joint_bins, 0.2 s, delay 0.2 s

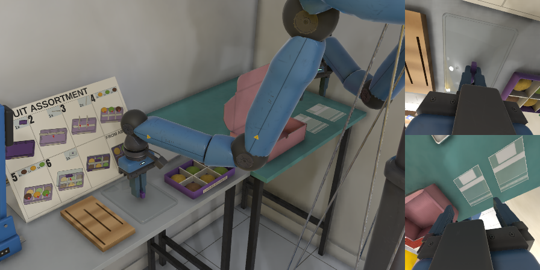R joints 3 21 92 0 -112 -3, 578 -239 127, 0 0 -100, 0 -100 0, 94. L joints 43 11 89 1 -99 -23, 415 503 28, -1 0 -100, 33 -94 0, 11. Torso joints 728. Base. Camera -625 843 849, 77 -40 -50, -45 -89 3

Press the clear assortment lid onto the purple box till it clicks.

128 128 128 128 128 128 255 128 128 142 129 115 134 0 128 128 128 128
